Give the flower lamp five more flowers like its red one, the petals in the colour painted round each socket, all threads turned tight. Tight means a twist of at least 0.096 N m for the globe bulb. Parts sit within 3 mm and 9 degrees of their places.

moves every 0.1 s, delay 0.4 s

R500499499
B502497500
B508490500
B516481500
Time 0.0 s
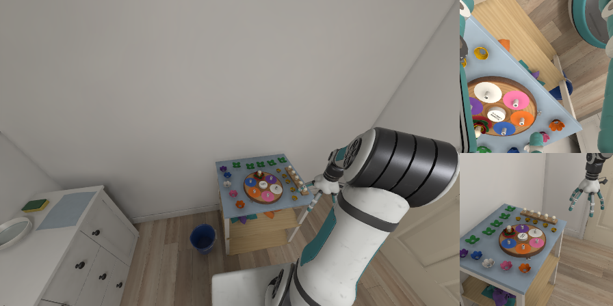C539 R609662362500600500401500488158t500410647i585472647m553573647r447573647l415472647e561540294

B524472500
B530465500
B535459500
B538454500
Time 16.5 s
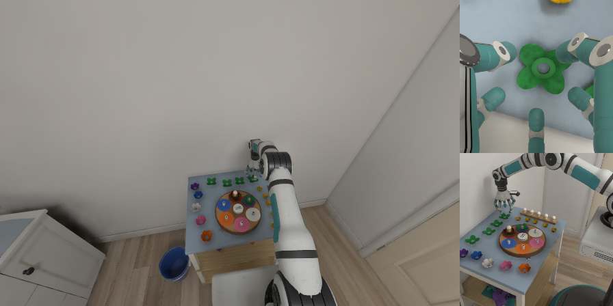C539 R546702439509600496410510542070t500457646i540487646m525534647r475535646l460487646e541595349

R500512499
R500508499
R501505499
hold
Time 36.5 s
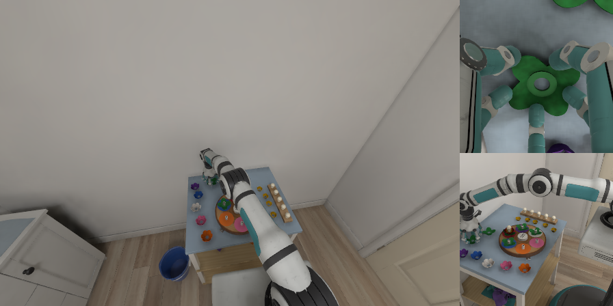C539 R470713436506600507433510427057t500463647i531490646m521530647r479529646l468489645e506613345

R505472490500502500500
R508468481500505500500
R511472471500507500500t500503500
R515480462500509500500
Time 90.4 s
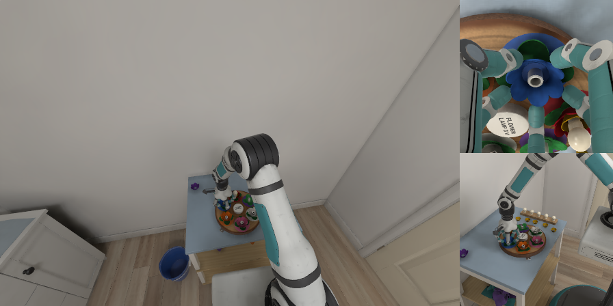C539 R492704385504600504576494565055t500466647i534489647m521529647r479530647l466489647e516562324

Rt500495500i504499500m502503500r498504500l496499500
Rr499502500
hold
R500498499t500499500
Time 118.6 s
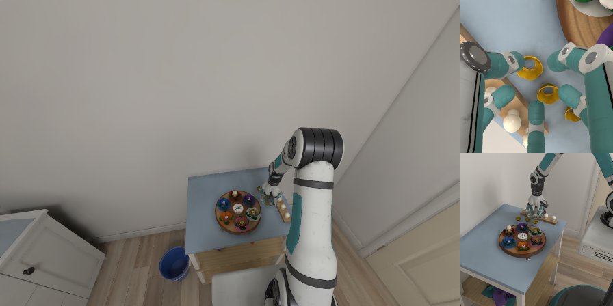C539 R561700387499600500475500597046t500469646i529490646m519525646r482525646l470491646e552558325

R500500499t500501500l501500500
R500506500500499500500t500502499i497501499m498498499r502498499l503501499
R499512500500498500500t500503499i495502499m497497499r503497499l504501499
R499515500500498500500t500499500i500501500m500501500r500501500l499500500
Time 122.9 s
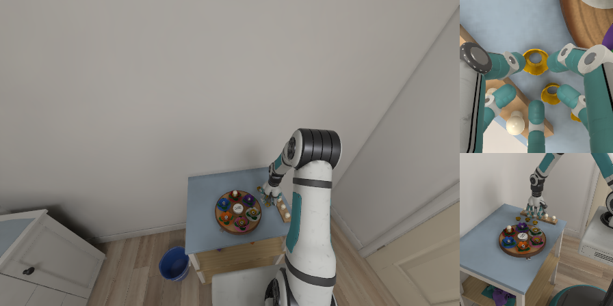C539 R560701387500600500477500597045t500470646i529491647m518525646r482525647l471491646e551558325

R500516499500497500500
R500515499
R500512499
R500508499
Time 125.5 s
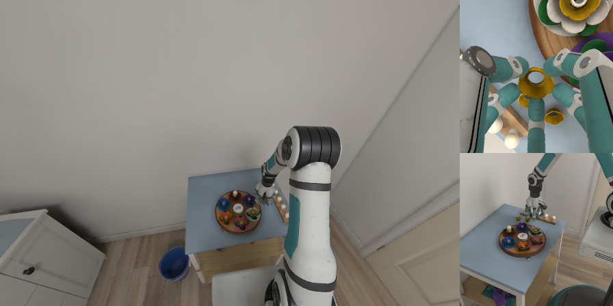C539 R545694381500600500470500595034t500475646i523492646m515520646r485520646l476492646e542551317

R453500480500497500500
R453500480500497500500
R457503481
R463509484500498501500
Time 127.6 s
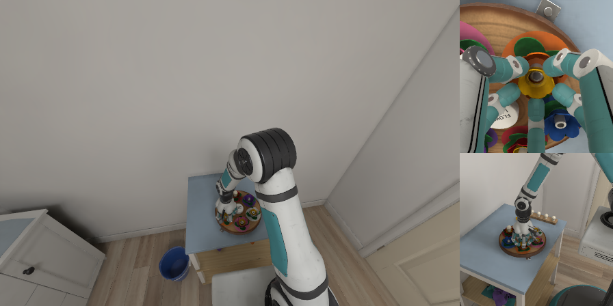C539 R496701362500600500460500592034t500474646i523492646m515520646r485520646l476492646e519552314

Rt500501499i499500499m499499499r501499499l501501499
Rt500499500i499500500m500499500r500499500l501500500
Ri501500500m500501500r500501500l499500500
Rt500499500m501501500r499501500
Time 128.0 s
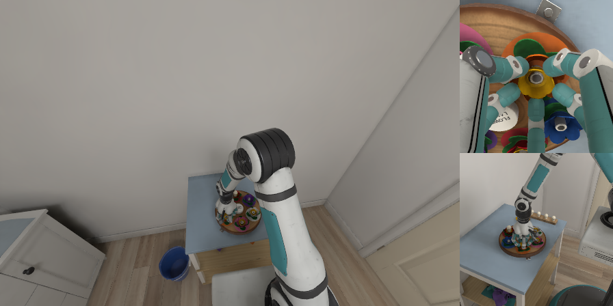C539 R496702362500600500460500592034t500474646i523492646m515520646r485520646l476492646e519552314

Rt500499500i501500500m501501500l499500500
Rt500498500i501499500m501501500r499501500l499499500
Rt500497500i503499500m502503500r498502500l497499500
Rt500497500
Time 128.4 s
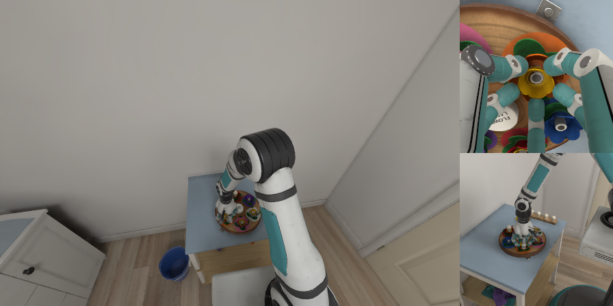C539 R496702362500600500460500592037t500473646i525492646m515521646r485521646l475492646e519552314

Rt500497501
Ri502500500m501502500r499502500
hold
Rt500501500
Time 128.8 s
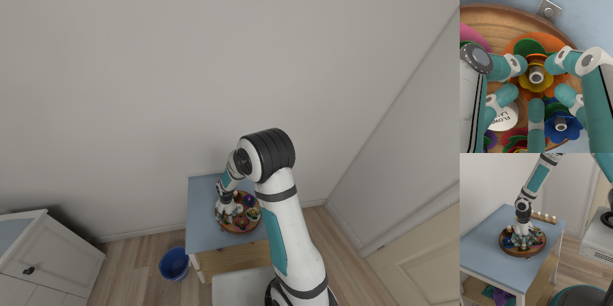C539 R496702362500600500460500592041t500471646i527491646m517523646r483523646l473491646e519552314

R501498500l499500500
Rt500501500l499500500
R501497499t500499500i501500500l499500500
R501496499
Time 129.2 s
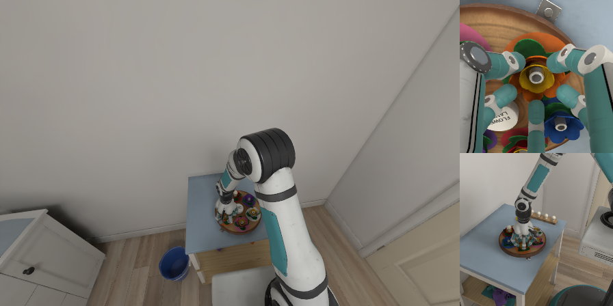C539 R496702362500600500460500592044t500470646i528491646m518524646r482524646l472491646e519552314

R501494499
R502491500
R508491504l499500500
R517495509500501500500
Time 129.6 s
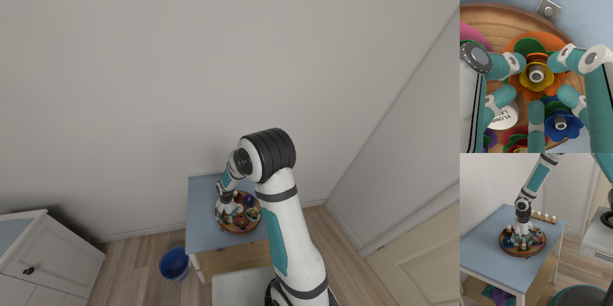C539 R496701362500600500460500592045t500470646i529491646m518525646r482525646l471491646e519551314

R527498516500503501500
R536499522500503500500
R541499525500503500500
R542499526500503500500
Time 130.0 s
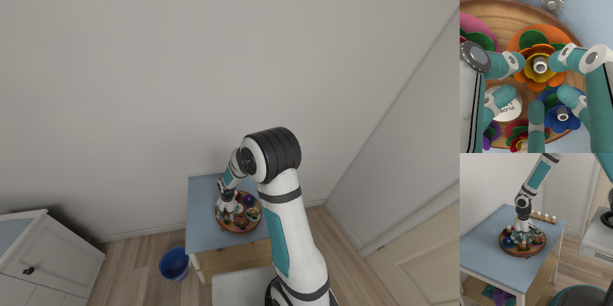C539 R499698365500600500461500592045t500469646i529491646m518525646r482525646l471491646e522550313

R543499526500503500500
R543500526500503499500
R543499526500504499500
R542499526501504500500
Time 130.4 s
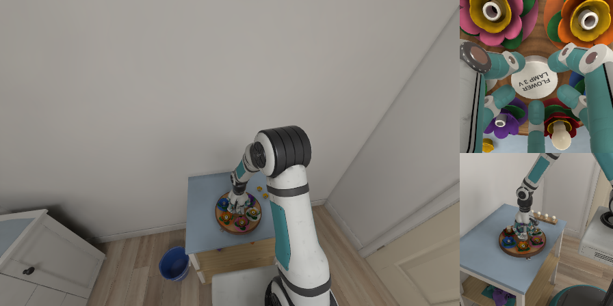C539 R516698375499600500465500594045t500469646i529491646m518525646r482525646l470491646e530552318

R543499526501503500500
R543499526500503499500
R541500525500503499500
R539501523501503499500
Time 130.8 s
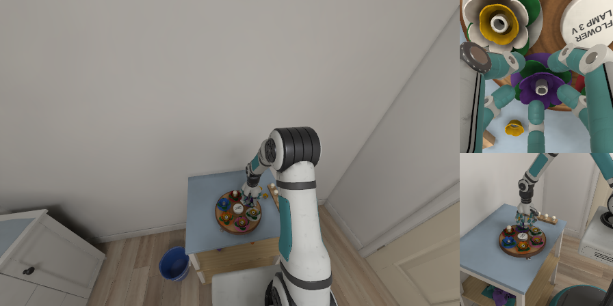C539 R535698387499600499471500596045t500469646i529491646m518525646r482525646l470491646e539556323

R532503519501503500500
R521507513
R511507507
R505503501
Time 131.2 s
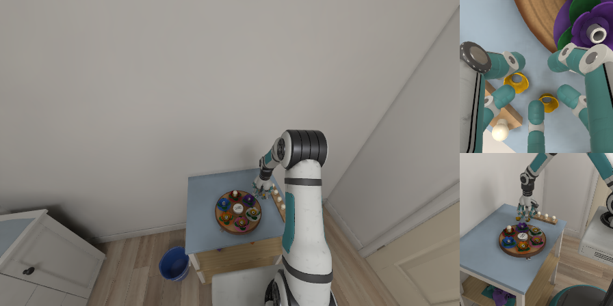C539 R553698398500600500475500597045t500469646i529491646m518525646r482525646l470491646e548561329

hold
hold
hold
R499506501500503499500t500501500i498500500m499499500r501499500l502500500
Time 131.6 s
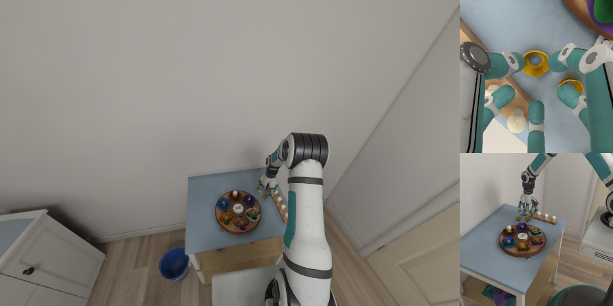C539 R560701402499600500476500597045t500469646i529491646m518525646r482525646l470491646e551565332

R499513501500506499500t500503499i496501499m498497499r503496499l504501499
R499516501500506500500t500501500i499500500m500499500r501499500l501500500
R499516500500505500500t500499501i501500501m501501501r499501501l499500501
R500515499i502499501
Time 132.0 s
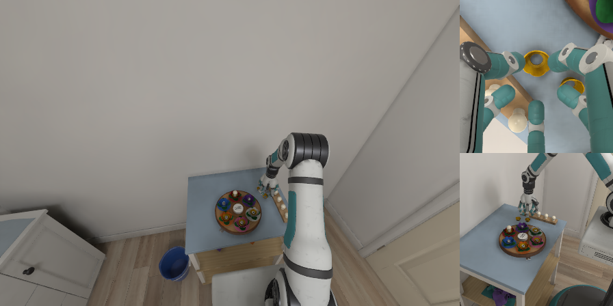C539 R560702402500600500478500598045t500469646i529491646m518525646r482524646l471491646e551565333

R500512499501501500500t500499500
R501508499
R500505499
hold
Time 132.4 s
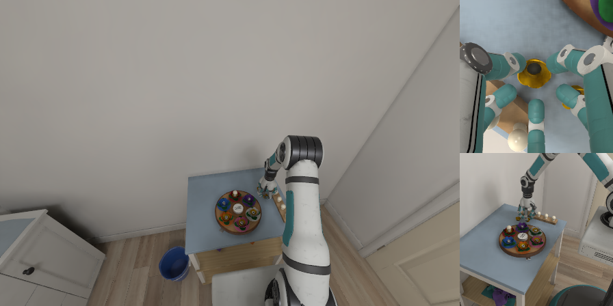C539 R559709403500600499485501599044t500470647i528491647m518524647r483524647l471491647e551570336

hold
hold
Rt500503500i496502500m498497500r503497500l504501500
Rt500504500i495502500m497496500r504495500l506502500
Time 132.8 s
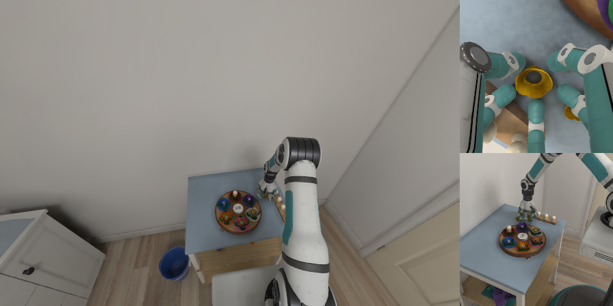C539 R559712403500600500485500599045t500469646i529490647m518525647r482524647l471491647e551572337

Rt500504501i494502500m497496500
Rt500504500i495502499m497495499r503496499l505502499
Rt500505500i499500500m497496500r501499500l501500500
Rt500503498i494502497m497496498r503495497l506502497
R501497499r504494497l507502497
R501492499i494502497
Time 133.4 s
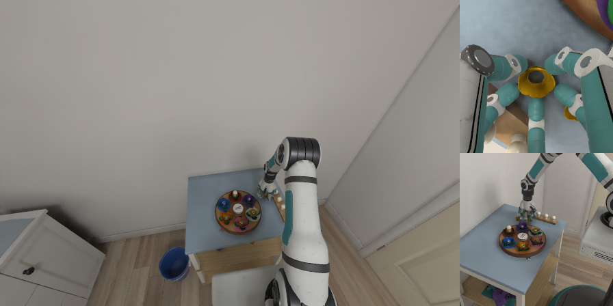C539 R559712403500600500485500599036t500473647i525492647m515521647r485520647l475492647e551572337

R497482498500499500500r503495498l505501498
R491472496t500503499r503496498
R483467492500498500500
R475466489500497500500
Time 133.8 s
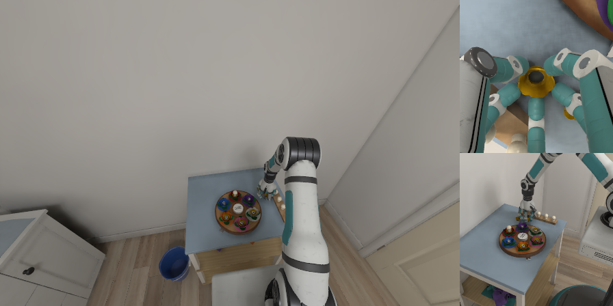C539 R559712402500600500485500599034t500474646i524492647m514520647r486520647l477493647e551571336

R467472486500496500500
R461483483499495500500
R462495484499495500500
R467507486500495501500
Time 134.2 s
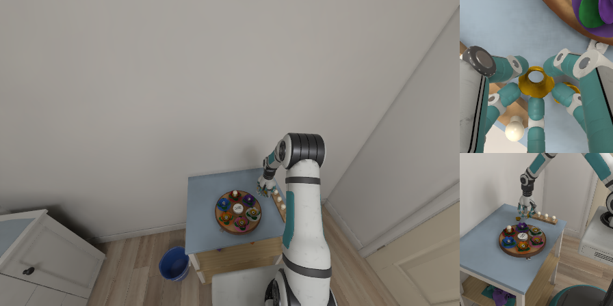C539 R553699400500600501483500599034t500474646i524493646m514520646r486519647l477492647e546561329

R476513489500496501500i495501498l505502498
R485513493
R493508496
R498503498
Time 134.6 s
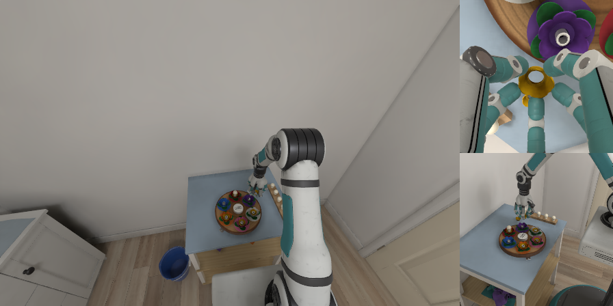C539 R537694394501600500476500597034t500474646i524493646m514520646r486519647l477492647e539557325

hold
R501499499
hold
hold
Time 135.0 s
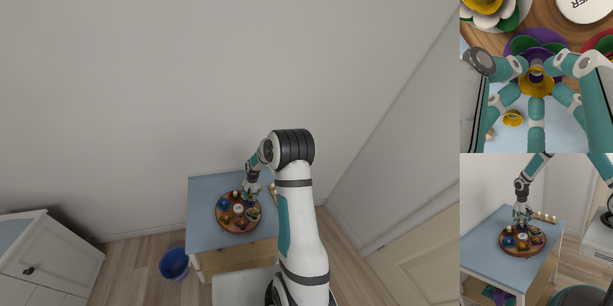C539 R531699392500600500473500596034t500474646i523492646m514520646r486519647l477493647e537558326

R501501500500499500500
R501502500
R501503499
R501503499
R501504499
R501504500
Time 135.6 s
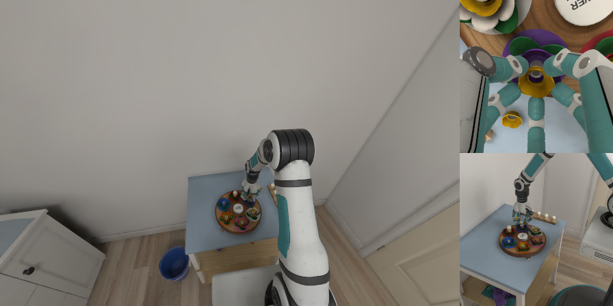C539 R531699392500600500473500596034t500474646i523492646m514520646r486519647l477493647e537559327

hold
hold
hold
Rt500502499i498500499m499498499r502498499l502501499
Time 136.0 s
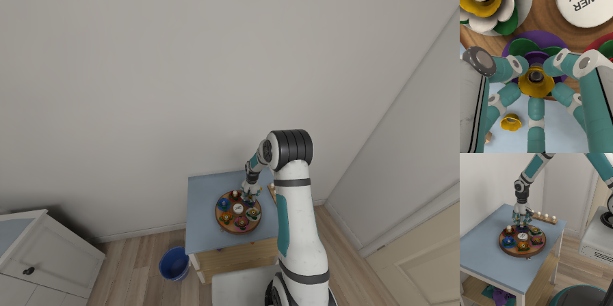C539 R531701392500600500473500596034t500474646i523492646m514520646r486519647l477493647e537560328

Rt500501500i499500500m500499500r500499500l501500500
Rt500499500i501500500m500501500r499500500l499500500
Rt500499500m500501500r499501500
Rt500498500i501500500m501501500l499500500
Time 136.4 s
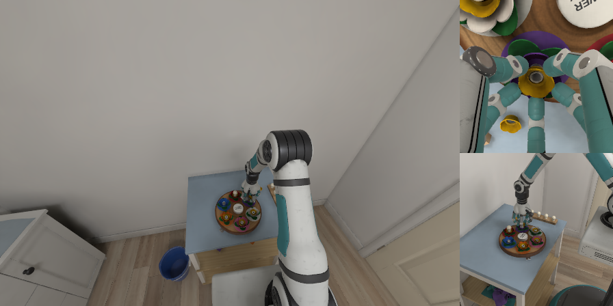C539 R531702392500600500473500596034t500474646i523492646m515520646r486519647l477493647e537560328

Ri501500500m501501500r499501500l499499500
Rt500496500i504498500m503504500r497504500l496498500
Rt500498500i505498500l495498500
Ri505498500l495499500
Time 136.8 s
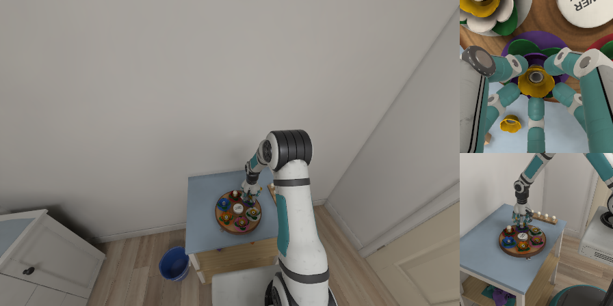C539 R531702392500600500473500596036t500473647i525492647m515521647r485520647l475492647e537560328

Ri504499500m502503500r499502500
Ri501500500l496499500
Ri499501500
R501499499r500499500
